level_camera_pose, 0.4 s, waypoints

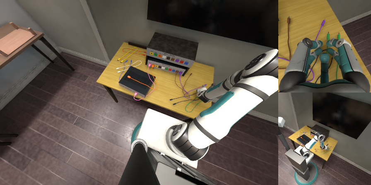R 602 794 378, 51 70 50, 0 58 -81, 24, tips 0 -23 147, 21 -7 147, 10 13 146, 12 -17 93, -15 -5 147. Base. Camera 1637, 0 91 42, 100 0 0
R651699345551570550500558419024t500500500i500500500m500500500r500500500l500500500 B500500500

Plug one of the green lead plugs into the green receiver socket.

R657707339555569546495558419023t500500499r500500501
